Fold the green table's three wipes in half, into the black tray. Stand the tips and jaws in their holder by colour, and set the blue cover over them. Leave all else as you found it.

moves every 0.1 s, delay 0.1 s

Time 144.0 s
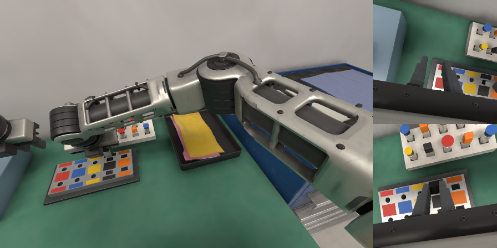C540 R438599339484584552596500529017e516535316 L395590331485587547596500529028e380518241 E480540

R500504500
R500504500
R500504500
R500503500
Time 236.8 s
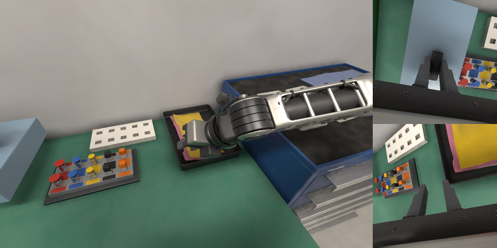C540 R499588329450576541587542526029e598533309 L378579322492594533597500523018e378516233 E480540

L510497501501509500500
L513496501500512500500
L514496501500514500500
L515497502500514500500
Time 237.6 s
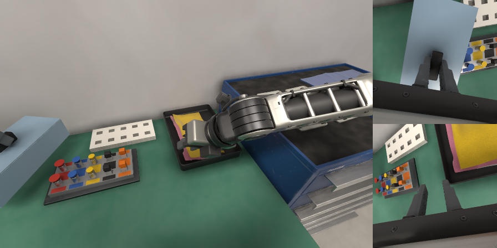C540 R499588329450576541587542526029e598533309 L390577324505594533599500484018e378517234 E480540

L516499502500514500500
L517499502500514500500e502499504
L517500502500514500500e503498506
L517499502500514499500e502500505
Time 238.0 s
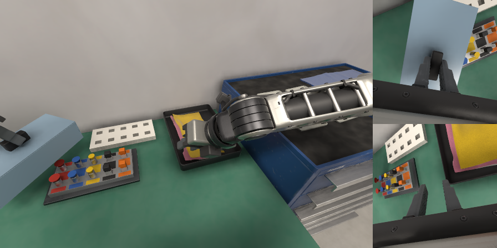C540 R499587329450576541587542526029e598533309 L398577325512594532593500463018e379517237 E480540

L516499502500514499500e502501506
L516499501500514500500e502501506
L517499502501514500500e503500508
L518499502501514500500
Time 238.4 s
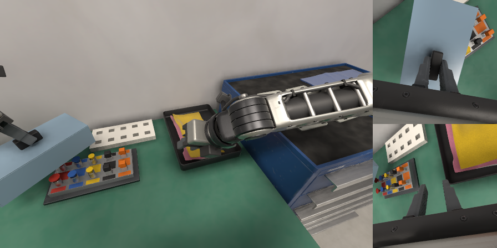C540 R499587329450576541587542526029e598533309 L404577325519594529584500446018e379518239 E480540

L518500502500514500500
L518499502500514500500
L518499502500514500500
L518499501500514500500
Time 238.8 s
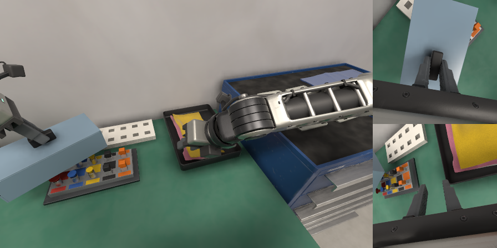C540 R499587329450576541587542526029e598533309 L413577327525594523568500427018e381518244 E480540

L518500501500514500500
L518501502500514500500
L518503502500514500500
L519504502500514500500
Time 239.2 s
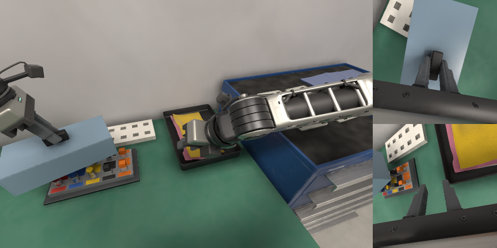C540 R499587329450576541587542526029e598533309 L421578327529594517551500414018e384519249 E480540

L519505502500514500500
L517505502500513500500
L515505502500511500500
L510503501500507500500
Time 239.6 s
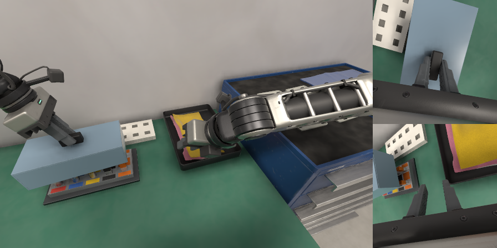C540 R499587329450576541587542526029e598533309 L428580328532594512535500406018e386521253 E480540

L506501500500504500500
L503500500
hold
hold
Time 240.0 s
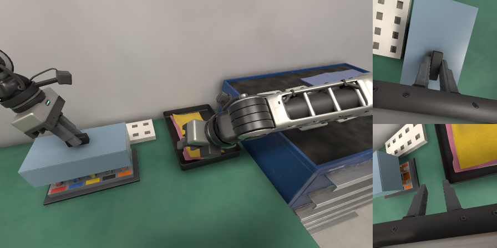C540 R499587329450576541587542526029e598533309 L430581328532594510529500404018e388521256 E480540

hold
L500500500
L500502500
L499505500
L499508499
L500510499
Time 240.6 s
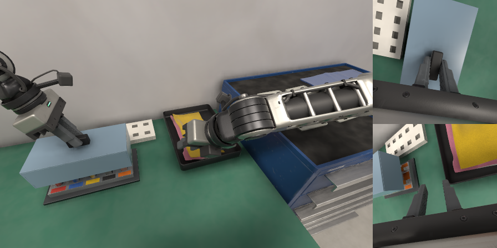C540 R499587329450576541587542526029e598533309 L430583328532594510530500404018e388523256 E480540

L500511500
L500512500
L500512500
L500511500
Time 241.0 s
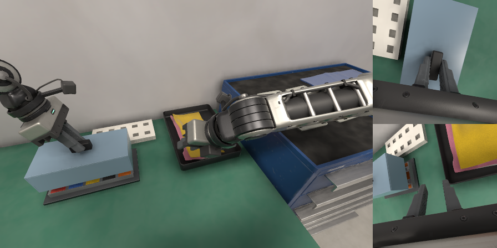C540 R499587329450576541587542526029e598533309 L430588328532594510530500404018e387525256 E480540

L500511500e501502502
L500510500
L500508500
L500506500
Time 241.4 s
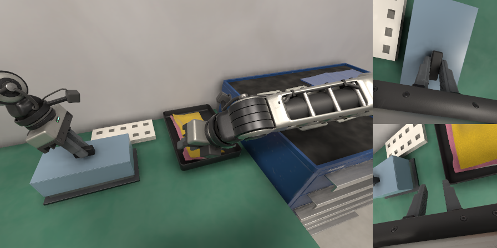C540 R499588329450576541587542526029e598533309 L430593328532594510530500404018e388527257 E480540

L500503500
hold
hold
hold
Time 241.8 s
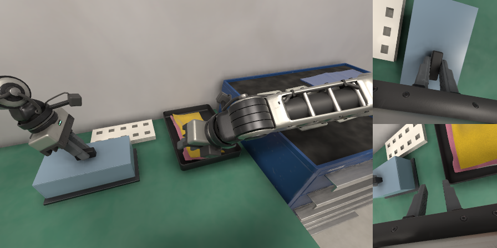C540 R499588329450576541587542526029e598533309 L430595328532594510530500404018e388527257 E480540

L500500500
L500501500
L500503500
L500504500
L500504500
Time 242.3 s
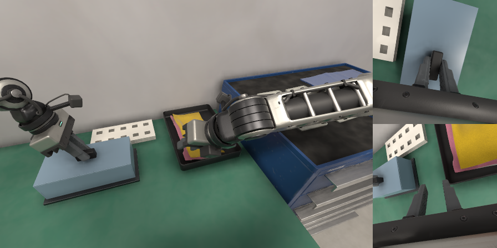C540 R499588329450576541587542526029e598533309 L430596328532594510530500404018e388527257 E480540

L500504500
L500503500
hold
L500504499
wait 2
L500502500500501500510
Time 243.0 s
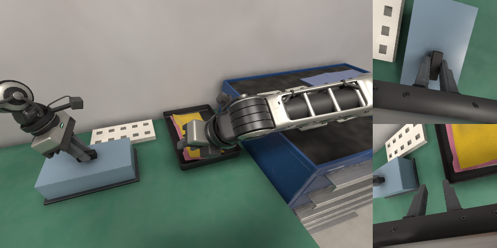C540 R499588329450576541587542526029e598533309 L430597329532594510530500404018e388528257 E480540

L500501500500501500532
L500499500
hold
hold
